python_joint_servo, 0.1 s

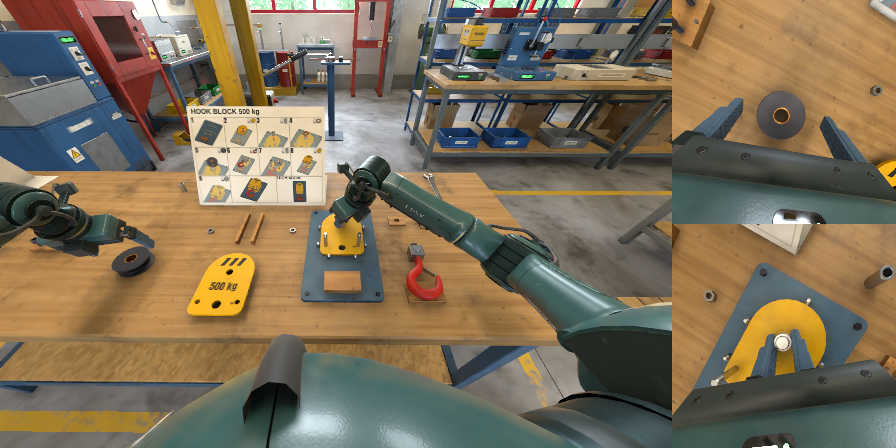R joints 52 29 -52 92 -130 82 15, 565 -123 902, 36 21 -91, 51 -86 1, 21. L joints 55 63 -53 89 -115 74 23, 552 420 927, 39 4 -92, 4 -100 -2, 108. Torso joints 404. Base. Head -11 44. Camera 110 -16 1336, 71 -14 -69, -19 -98 0
right.servo_j([0.915, 0.510, -0.902, 1.604, -2.269, 1.438, 0.266])
right.gripper.move(0.021)
left.servo_j([0.960, 1.103, -0.930, 1.555, -2.013, 1.285, 0.407])
left.gripper.move(0.108)
torso.move(0.404)
base.move(0.000, 0.000, 0.000)
head.move(-0.194, 0.762)

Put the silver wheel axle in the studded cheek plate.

right.servo_j([0.915, 0.510, -0.903, 1.605, -2.270, 1.439, 0.267])
right.gripper.move(0.012)
left.servo_j([0.961, 1.103, -0.930, 1.555, -2.013, 1.286, 0.407])
